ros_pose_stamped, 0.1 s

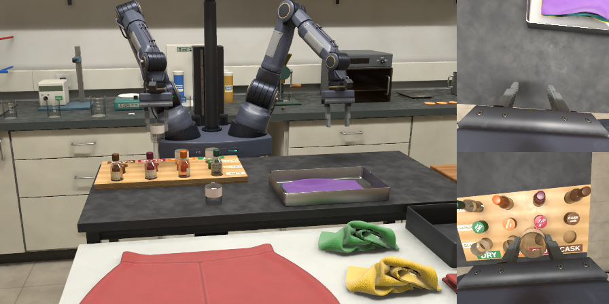R 372 -232 169, 14 0 -99, -1 -100 0, 50. L 355 422 156, 17 0 -99, -1 -100 0, 59. Base. Camera 2005 -223 550, -95 14 -28, 15 99 -1
right_pose: {position: {x: 0.3723, y: -0.2318, z: 0.1694}, orientation: {x: 0.997, y: -0.006, z: 0.071, w: 0.000}}
right_gripper: {position: 0.0496}
left_pose: {position: {x: 0.3554, y: 0.4215, z: 0.1565}, orientation: {x: 0.996, y: -0.007, z: 0.086, w: 0.000}}
left_gripper: {position: 0.0595}
base: {forward: 0.0000, left: 0.0000, turn_left: 0.000}

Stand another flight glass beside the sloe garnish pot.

right_pose: {position: {x: 0.3413, y: -0.2491, z: 0.1440}, orientation: {x: 0.998, y: -0.006, z: 0.069, w: 0.001}}
right_gripper: {position: 0.0468}
left_pose: {position: {x: 0.3552, y: 0.4216, z: 0.1565}, orientation: {x: 0.996, y: -0.007, z: 0.086, w: 0.000}}
